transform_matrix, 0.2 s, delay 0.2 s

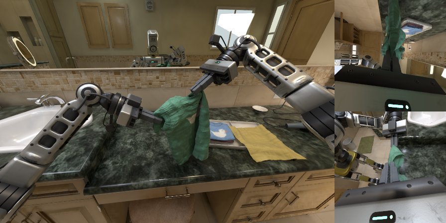R 492 -124 346, -26 78 -58, 95 32 0, 3. L 470 2 251, 6 -88 -47, 99 1 13, 2. Base. Head -4 28. Camera 131 -6 462, 88 -6 -47, -7 -100 0
right matrix: -0.185 0.947 -0.261 0.492 0.545 0.320 0.775 -0.124 0.818 0.001 -0.575 0.346; gripper: 0.003
left matrix: 0.108 0.992 0.065 0.470 0.470 0.006 -0.882 0.002 -0.876 0.126 -0.466 0.251; gripper: 0.002
base: 0.000 0.000 0.000
head: -0.069 0.490

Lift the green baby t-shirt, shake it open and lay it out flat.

right matrix: -0.089 0.986 -0.140 0.498 0.525 0.165 0.835 -0.129 0.846 0.001 -0.533 0.335; gripper: 0.002
left matrix: 0.108 0.989 0.103 0.473 0.604 0.017 -0.797 0.024 -0.790 0.148 -0.595 0.313; gripper: 0.000
